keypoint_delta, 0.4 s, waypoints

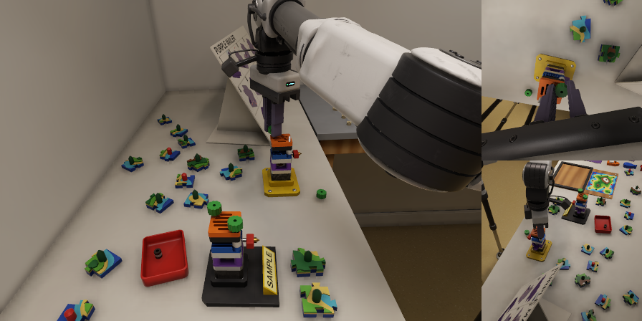R 54 256 556, -1 100 1, -43 -1 90, 18. Base. Camera 386, -3 51 86, 100 5 0

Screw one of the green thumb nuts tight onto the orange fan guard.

R500501500474499516525500484 B500500500
